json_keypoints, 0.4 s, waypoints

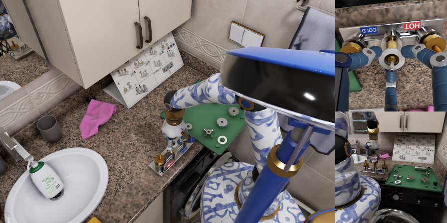R 352 230 95, 0 0 -100, 3 100 0, 35, tips 0 -24 146, 22 13 146, -23 13 147. Base. Camera -260 428 1071, 61 -17 -77, -26 -97 1
{"arm": {"points": [352.0, 229.9, 215.0, 351.0, 202.7, 95.0, 352.5, 257.3, 95.0], "thumb": [0.0, -24.1, 146.3], "index": [21.9, 12.7, 145.9], "middle": [-23.0, 13.0, 146.7]}, "base": [0.0, 0.0, 0.000]}

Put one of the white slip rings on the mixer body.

{"arm": {"points": [351.8, 230.3, 208.9, 351.2, 210.5, 88.9, 352.5, 250.5, 89.0], "thumb": [0.0, -18.8, 144.1], "index": [14.9, 9.5, 143.1], "middle": [-14.0, 7.8, 143.1]}, "base": [0.3, -0.2, -0.001]}
